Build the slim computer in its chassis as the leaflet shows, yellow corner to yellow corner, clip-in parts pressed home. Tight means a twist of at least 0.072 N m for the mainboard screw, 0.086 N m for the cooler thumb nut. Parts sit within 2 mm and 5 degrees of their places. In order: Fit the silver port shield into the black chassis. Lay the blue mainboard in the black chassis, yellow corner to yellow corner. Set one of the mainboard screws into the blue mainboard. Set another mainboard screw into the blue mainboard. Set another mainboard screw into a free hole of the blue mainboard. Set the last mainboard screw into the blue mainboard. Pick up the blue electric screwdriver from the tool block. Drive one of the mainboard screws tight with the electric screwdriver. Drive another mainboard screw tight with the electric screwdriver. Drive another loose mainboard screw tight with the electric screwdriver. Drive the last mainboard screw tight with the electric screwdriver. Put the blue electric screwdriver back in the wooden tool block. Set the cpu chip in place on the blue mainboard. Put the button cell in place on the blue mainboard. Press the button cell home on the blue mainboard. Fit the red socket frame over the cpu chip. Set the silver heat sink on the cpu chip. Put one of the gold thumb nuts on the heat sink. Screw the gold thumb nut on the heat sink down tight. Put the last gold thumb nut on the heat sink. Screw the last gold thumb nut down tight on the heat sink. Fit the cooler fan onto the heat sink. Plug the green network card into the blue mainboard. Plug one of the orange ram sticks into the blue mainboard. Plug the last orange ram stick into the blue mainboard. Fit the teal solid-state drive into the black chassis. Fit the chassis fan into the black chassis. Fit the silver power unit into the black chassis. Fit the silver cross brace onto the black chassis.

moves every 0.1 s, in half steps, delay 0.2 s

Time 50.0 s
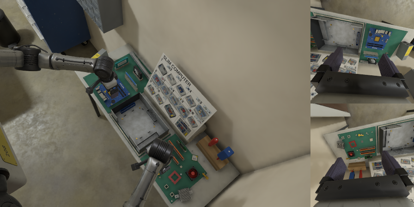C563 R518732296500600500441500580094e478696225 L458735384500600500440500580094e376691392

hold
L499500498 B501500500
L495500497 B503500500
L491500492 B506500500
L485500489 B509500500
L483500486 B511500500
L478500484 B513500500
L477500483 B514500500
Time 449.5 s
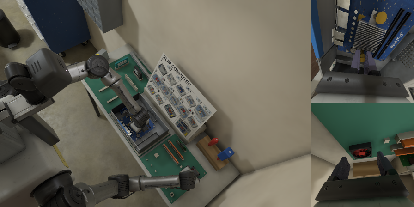C563 R572802292535590526440500580072e475772274 L498799355500600500577500564014e444707397

L500500500500612500500
L500500500500612500500e502494499
L500500500500612500500
L500500500500612500500e503492497
L500500500500612500500
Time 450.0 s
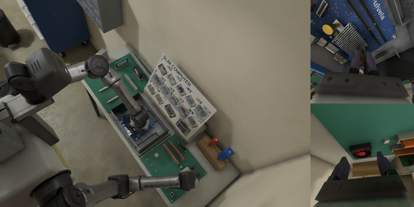C563 R572802292535590526440500580072e475772274 L498799355500600500595500469014e445706396

L500500500500614500500
L500500500500612500500e502494499
L500498500500610500500
L500498500500612500500
L500498500500604500510e503496500
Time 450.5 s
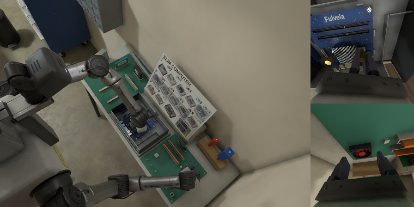C563 R572802292535590526440500580072e475772274 L498799355500600500524500403014e445705396

L500498500500568500507
L500498500500528500500
hold
hold
hold
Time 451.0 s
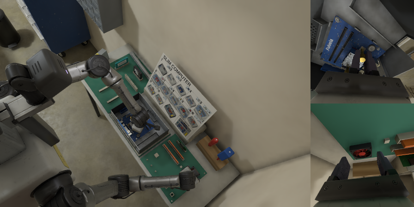C563 R572802292535590526440500580072e475773274 L498799355500600500455500410014e446705396

hold
hold
L500502500500454500500
L500502500500410500500e499500498
L500500500500390500500
L500498500500388500500
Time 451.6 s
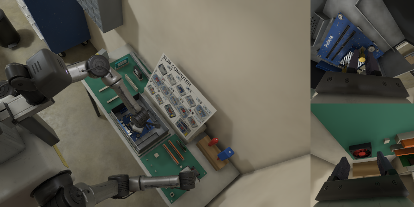C563 R572802292535590526440500580072e475773274 L498799355500600500475500403021e446705396

L499502498500388500500e498506501
L497500500500388500500
L500500500500388500500e501500502
L500500500500388500500
L500500500500388500500
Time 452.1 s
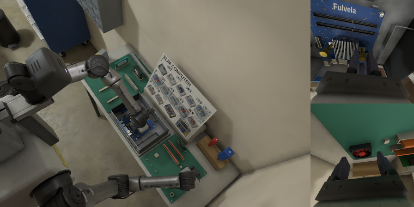C563 R572802292535590526440500580072e475772274 L498799355500600500568500427021e445706396

L500498500500386500500e498502501
L501500502500388500500
L501500502500390500500e499502498
L500502500500388500500
L500500500500388500500e498504501
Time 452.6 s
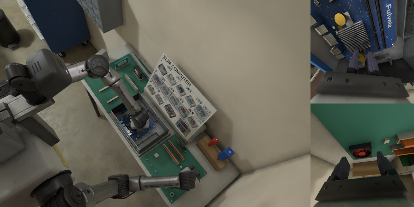C563 R572802292535590526440500580072e475773274 L498799355500600500600500509021e445706397

L499502498500386500500
L500498500500388500500e497502503
L500498500500388500500
L500500500500388500500e497502503
L500502500500388500500
